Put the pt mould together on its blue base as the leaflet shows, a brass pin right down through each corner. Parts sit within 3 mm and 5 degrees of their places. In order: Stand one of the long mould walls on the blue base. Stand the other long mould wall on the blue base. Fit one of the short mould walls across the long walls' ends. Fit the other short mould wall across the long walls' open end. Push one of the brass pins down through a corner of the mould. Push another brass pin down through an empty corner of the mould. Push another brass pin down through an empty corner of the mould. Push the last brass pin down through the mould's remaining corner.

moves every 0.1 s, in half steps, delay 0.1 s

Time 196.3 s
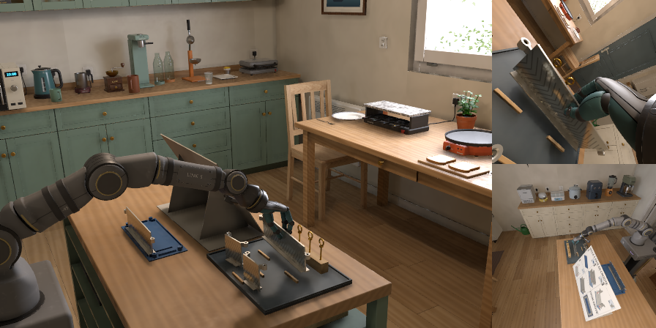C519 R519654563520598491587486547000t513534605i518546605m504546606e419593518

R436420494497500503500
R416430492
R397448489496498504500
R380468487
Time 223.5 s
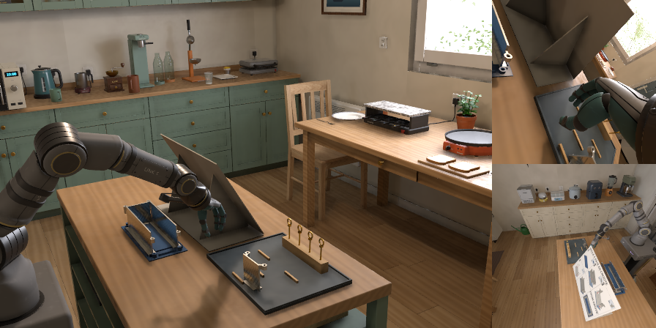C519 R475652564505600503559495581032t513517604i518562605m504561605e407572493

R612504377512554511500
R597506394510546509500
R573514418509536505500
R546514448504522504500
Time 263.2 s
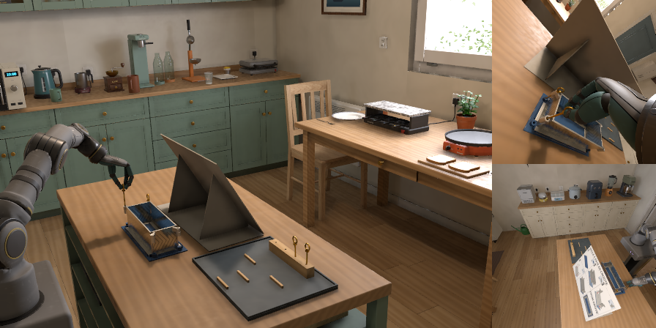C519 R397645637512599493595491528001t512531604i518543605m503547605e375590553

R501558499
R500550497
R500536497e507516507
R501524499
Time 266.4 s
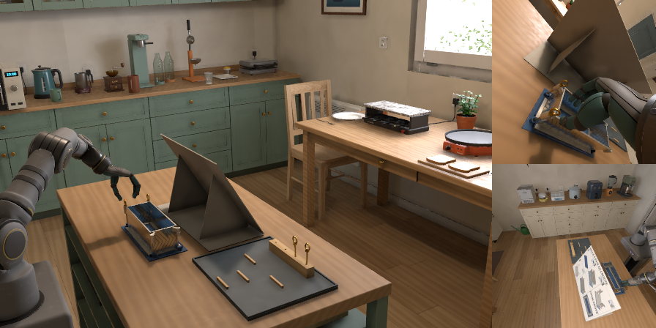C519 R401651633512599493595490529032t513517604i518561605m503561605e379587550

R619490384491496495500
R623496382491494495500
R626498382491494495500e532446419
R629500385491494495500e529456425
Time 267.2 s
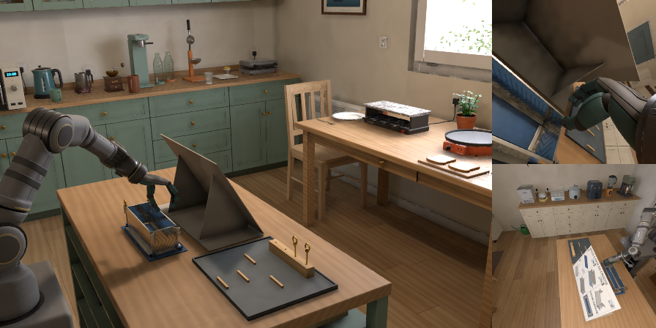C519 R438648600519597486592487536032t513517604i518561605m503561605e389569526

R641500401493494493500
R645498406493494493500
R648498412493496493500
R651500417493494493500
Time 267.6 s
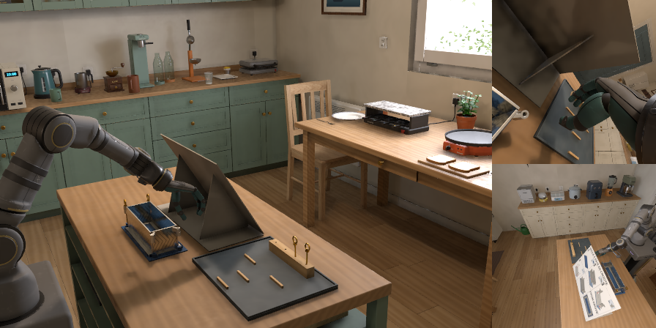C519 R459648585523596483591486540032t513517604i518561605m503561605e393567520

R653500421493494493500
R656500427493494493500
R659500432494494492500e573550481
R662500441494494492500e580564482
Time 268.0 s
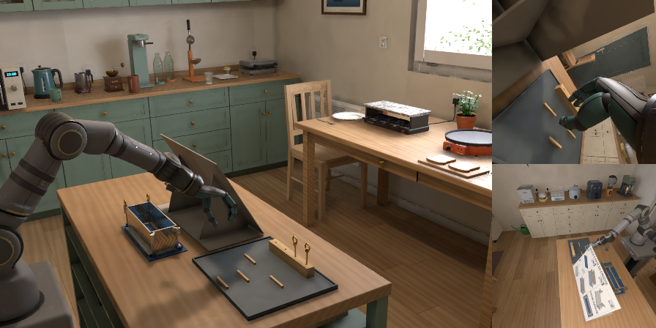C519 R482648573526594480589485543032t513517604i518561605m503561605e401571517

R665500446494494492500e584580484
R663498455494494492500e587598489
R659500462494496492500e583620496
R640504469495496493500
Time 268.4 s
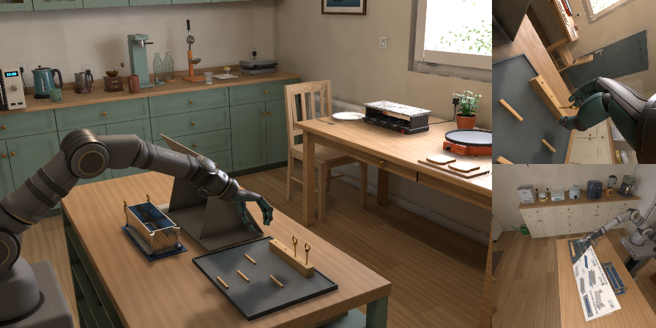C519 R507648564530593477587483546032t513517604i518561605m503561605e413582515

R606512477497498495500
R567516482498498496500
hold
R514506496
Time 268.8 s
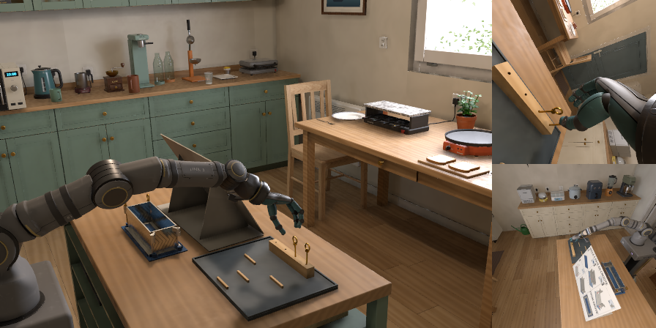C519 R526650560533591475586482548032t513517604i518561605m503561605e423600516

hold
hold
hold
hold
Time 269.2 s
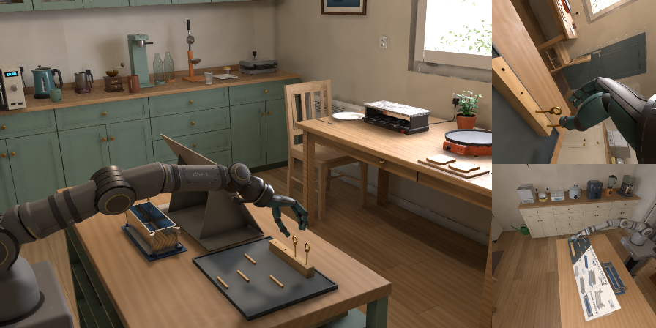C519 R527650560534591475585481548032t513517604i518561605m503561605e423602516

hold
R500512500t500505500i500495500m500494500
R500524500
R501536501500500497500t500505500i500494500m500494500
R500538503t500505500i500494500m500494500
R500530503t500504500i500494500m500494500
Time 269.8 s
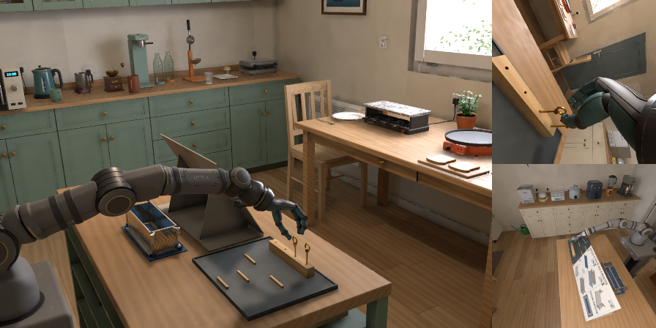C519 R527654560534591475585481548021t513522604i518556606m503555606e424603516

Rt500504500i500494500m500494500
Rt500504500i500494500m500494500
Rt500505500i500494500m500494500
Rt500505500i500494500m500494500
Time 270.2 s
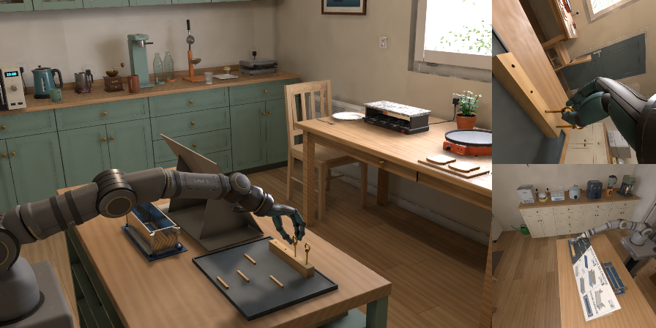C519 R527657560535590475585480548008t513527605i518548606m503548606e424604517

Rt500505500i500494500m500495500
Rt500505500
Rt500502499m501498499
R500500497t500506498i499495498m501497498
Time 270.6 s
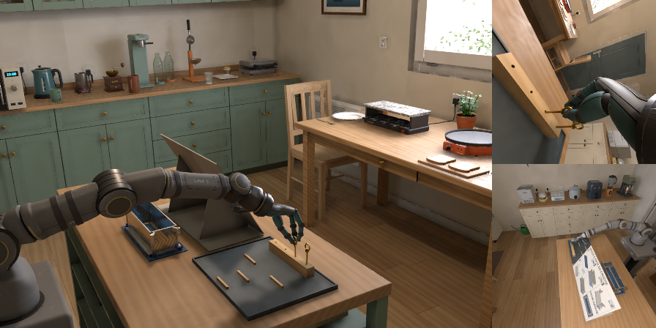C519 R528657560535590475585480548001t513530605i518544606m503544607e424604517

hold
Ri499497499
Rt501506498i500499499
hold
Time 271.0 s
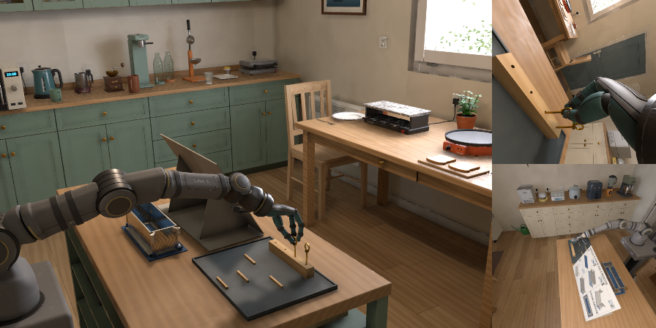C519 R527657560535590475585480548000t512530605i518542605m504544606e424604517

hold
R500490500
R500476500
R500458500
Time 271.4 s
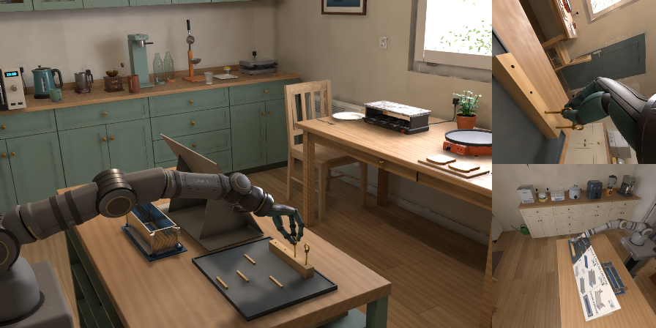C519 R527657560535590475585480548000t513529605i518542605m504543606e424604517

R499444499
R479440503
R452442509499502501500
R416452516
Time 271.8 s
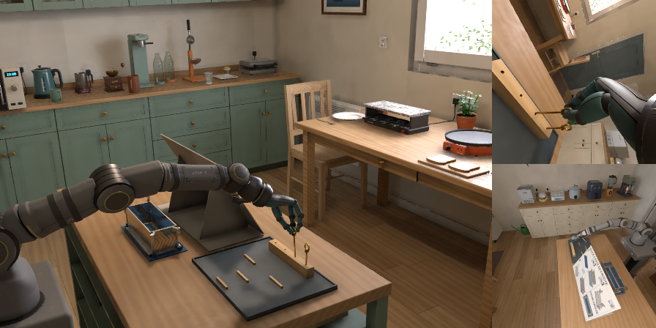C519 R526649560535590475585480548000t513529605i518542605m504543606e423601516

R382464521497504503500
R361474524496504504500e423382493
R350480525496506504500
R347482528496506504500
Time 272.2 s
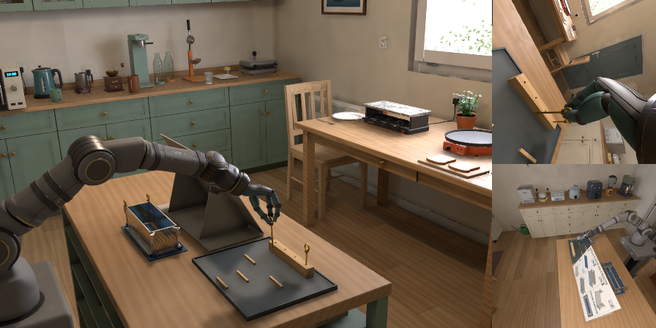C519 R510643564534590474586482547000t513529605i518542605m504543606e414584515

R346482532496506504500
R346482538496506504500
R350482543496506504500
R351482550498506506500t502507498i499500500
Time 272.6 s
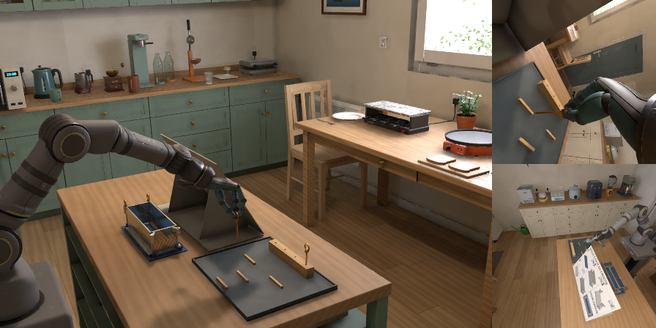C519 R486641569531590471588484545000t513529605i518542605m504543606e402571516

R355482556498506506500
R358482564496506504500
R363482573496506504500
R377484581496504504500
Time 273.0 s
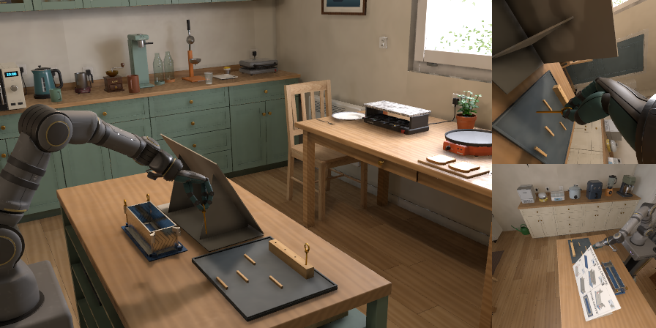C519 R464638578529591469589486543000t513530605i517543606m504543606e392566517

R392484586496504504500
R419494573
R447504554497502503500e506520532
R469508532
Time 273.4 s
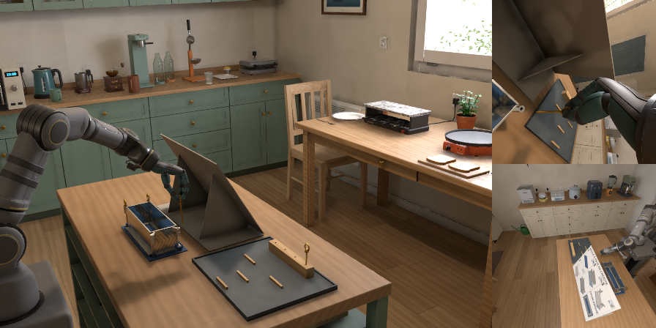C519 R448636590526591467590489541000t513530605i517543606m504543606e389566522

R487506515
Rt501507498i500498499
hold
hold
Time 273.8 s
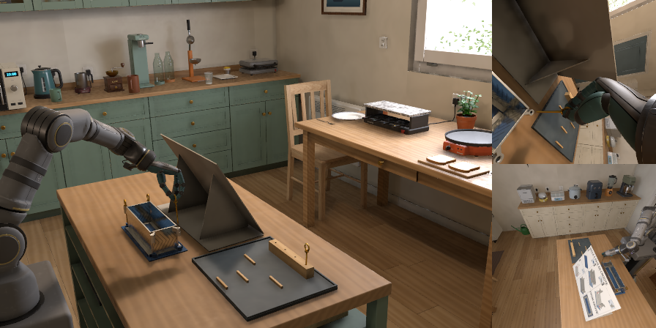C519 R445637593526590466591490541000t513530605i517543606m504543606e389568525

R501500499
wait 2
R501502499500498500500
R501504499499496501500
R501506499499490501500
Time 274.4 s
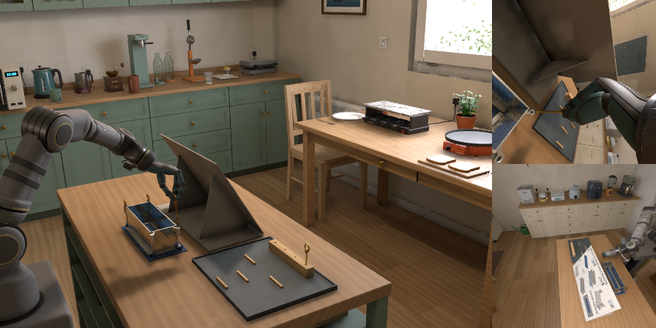C519 R445637593526591466590490541000t513530605i517542605m504543606e389568525

R503508500500488503500
R503508500500486503500
R503508500499488501500
R501504499499492501500
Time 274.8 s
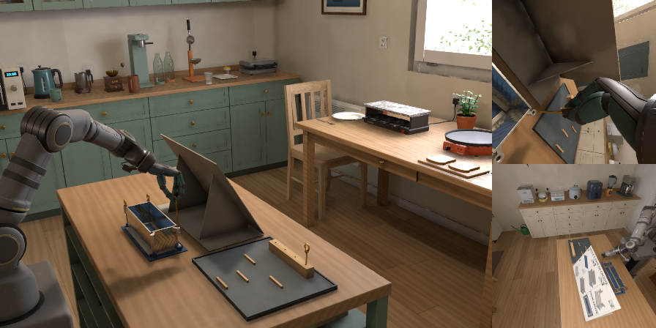C519 R446639593527591467588491547000t513530605i517542605m504543606e390568524

R501502499
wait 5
R501498499
hold
R501502499500498500500
R501508499
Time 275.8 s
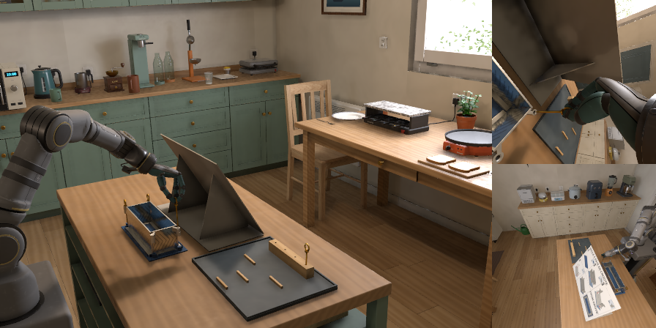C519 R446639593527591468587492549000t513530605i517542605m504543606e390568524

R501518499
R501528499
R500542500t500507498
R500554500
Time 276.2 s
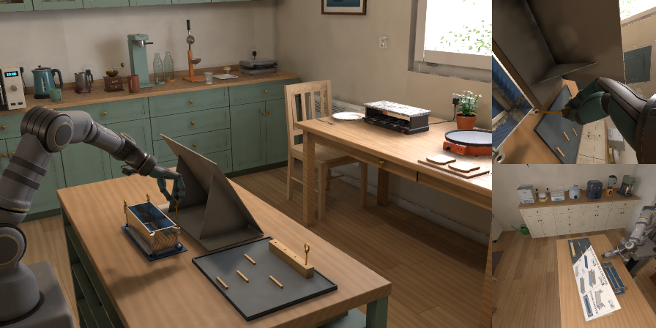C519 R446641593528591468586491550000t513530605i517542605m504543606e390568524

R500562500
R501564499
R500560497
R500550497
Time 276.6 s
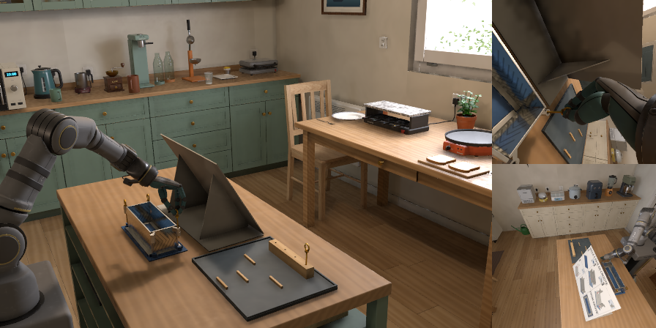C519 R446650593528591468586492550000t513530605i517542605m504543606e392570527

R501536499
R501524499
R501514499
hold
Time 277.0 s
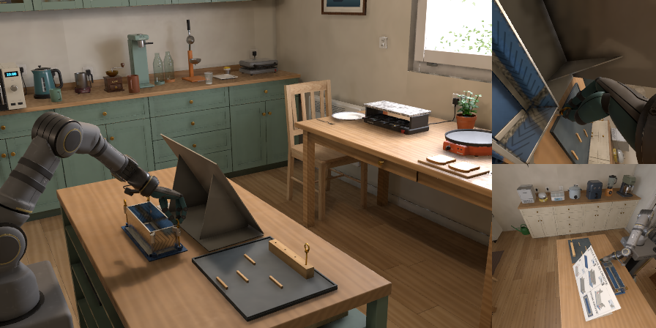C519 R446657593528591468586492550000t513530605i517542605m504543606e393573529

hold
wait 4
Rt500503499i500499500m500499500
Rt500499500i500501500m500499500
Rm500501500
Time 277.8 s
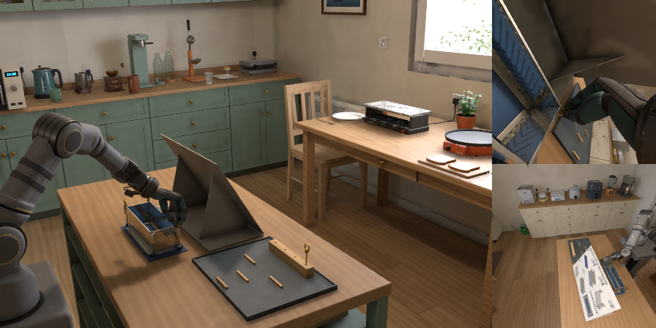C519 R445657593528591468586492550001t513530605i517543606m504543606e393573530

Rt500498500i500501501m500502500
Rt500498500i500502501m500503500
Rt500497500i500503500m500503500
Rt500492500i499511500m500510499
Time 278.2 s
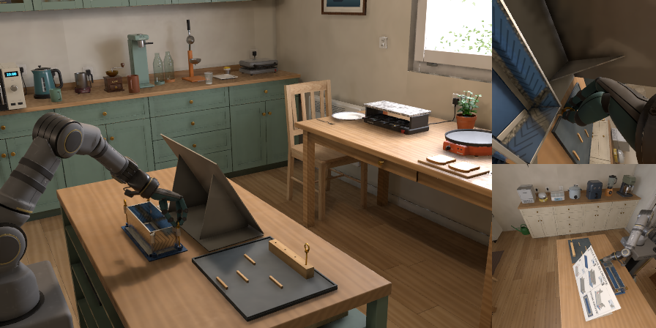C519 R445658593527591468586492550005t512527605i517545606m504545606e393573530

Rt500488500i500515500m500511499
Ri500515499m500514500
Rt500495500
Rt501500500i501504499
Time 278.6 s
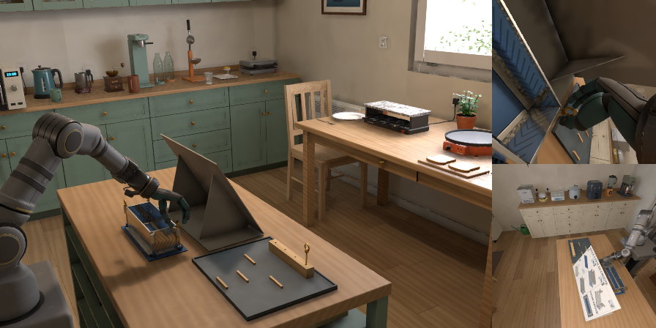C519 R445658593528591468586492550030t512516605i517560606m504559605e393573530

hold
Rt500501500
hold
R501492499
R501476499
R516464482
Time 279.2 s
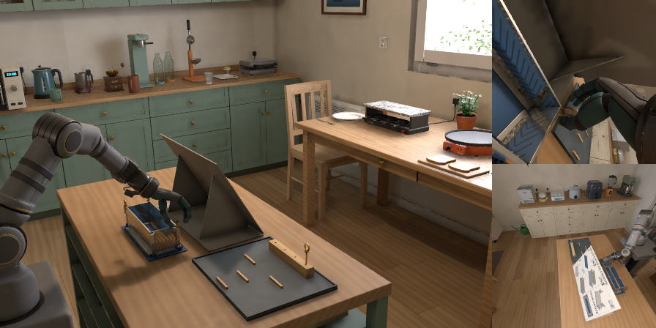C519 R445657593528591468586492550032t513517605i518562605m504562606e393573530

R541460451501500499500
R572468422503500497500
R601478405502500494500
R620488403504502493500
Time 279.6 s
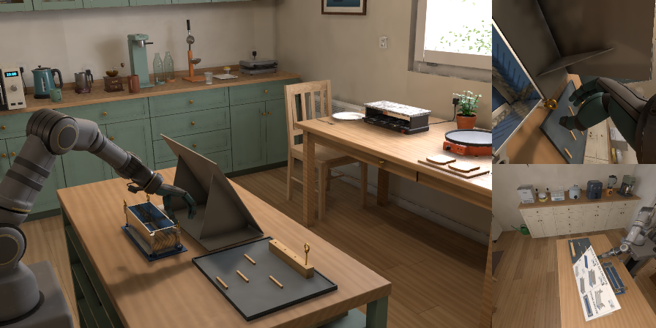C519 R452652587528591469586490550032t513517605i518562605m504562606e392570525

R633492407504502493500e530498460
R642494415504502493500
R648494420504500493500
R651496426504500493500
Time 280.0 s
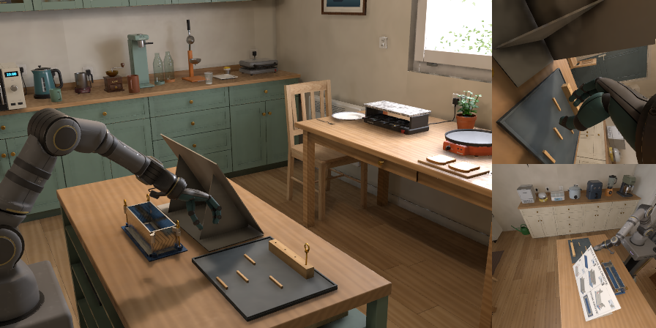C519 R472650573531590470586486549032t513517605i518562605m504562606e396568519

R652496431504500493500
R653496435504500493500
R655494440505500491500
R657494441505500491500
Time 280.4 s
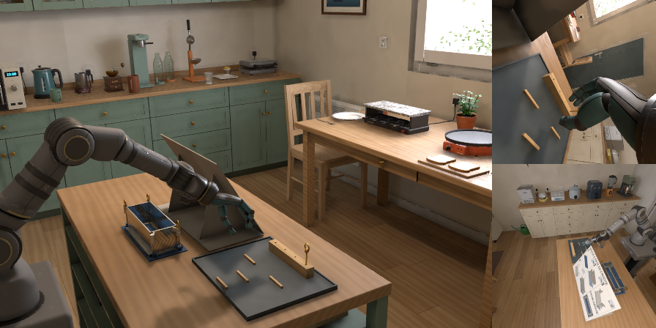C519 R495650563534590471586483549032t513517605i518562605m504562606e404573516

R657494444505500491500
R656494448504500493500
R650496451502500491500
R630500455504500493500
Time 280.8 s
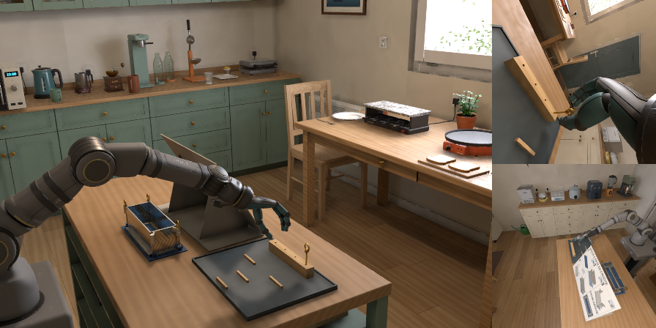C519 R518649555537589473585479548032t513517605i518562605m504562606e415584513

R598510464
R562512475
R532510488
R514506494500500497500
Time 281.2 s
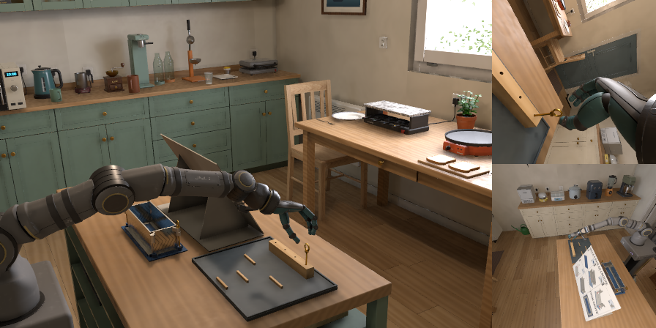C519 R533650550540588474585476548032t513517605i518562605m504562606e424600512

hold
hold
hold
R500498500
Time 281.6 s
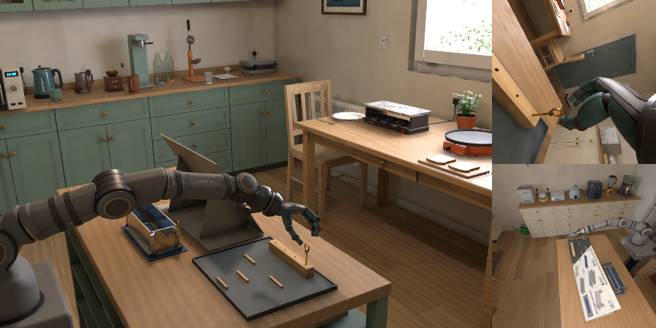C519 R534651549540588474584475548032t513517605i518562605m504562606e425603512

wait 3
R500512500t500504500i500498501m500497500
R499524499501500499500t500506500i500496501m500494500
R499534499i500495500
R499536499501498499500t500505500i500493500m500494500
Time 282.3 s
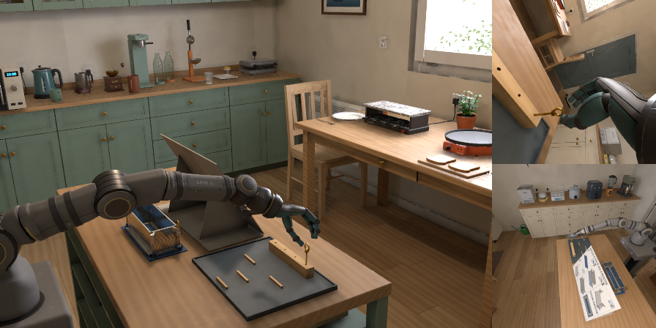C519 R534653549541588474584475548025t513521605i518560606m504558606e425603512

R499528499t500505500i500493500m500494500
Ri500494500m500494500
Rt500505500i500493500m500494500
Rt500505500i500493500m500494500
